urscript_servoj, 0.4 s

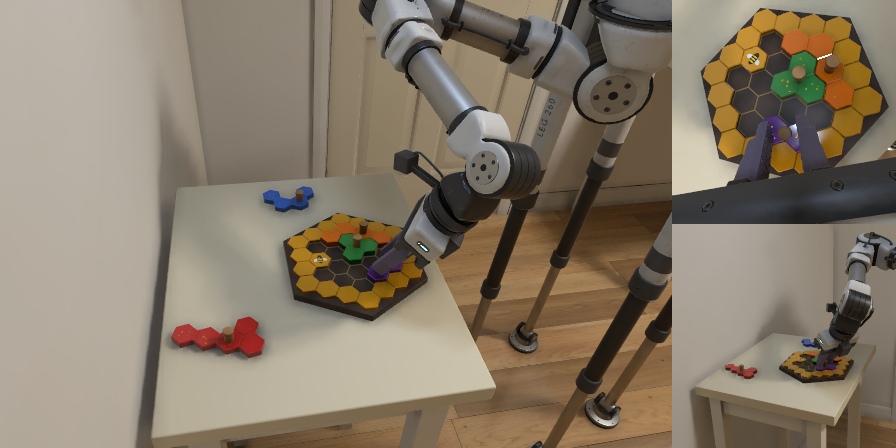R joints 48 106 -97 133 -105 98 139, 647 9 892, 32 -44 -84, -81 -58 0, 26. Torso joints 602. Camera 999 422 1390, -42 -65 -63, -86 51 4
servoj([0.8348, 1.8468, -1.7002, 2.3189, -1.8300, 1.7168, 2.4242])
rq_move(196)
set_torso([0.602])

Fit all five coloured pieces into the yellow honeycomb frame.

servoj([0.8468, 1.8585, -1.6718, 2.3226, -1.8094, 1.7203, 2.4153])
